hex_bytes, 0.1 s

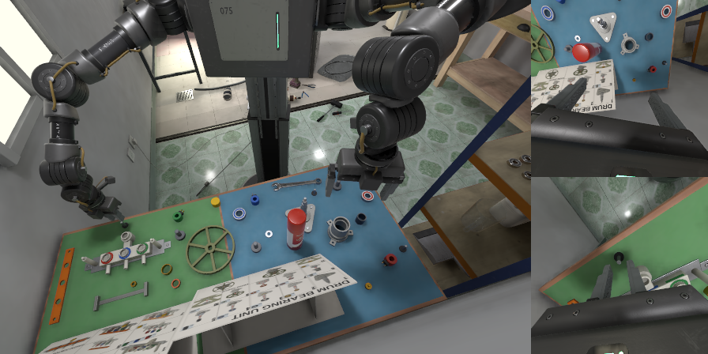R -610 783 406, 1 100 0, 100 -1 -8, 26. L 175 468 288, 0 100 0, 99 0 -12, 110. Base. Camera 852, -5 81 59, 100 6 0

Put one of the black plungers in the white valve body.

800800800800800800C28800800800800800800000800800800
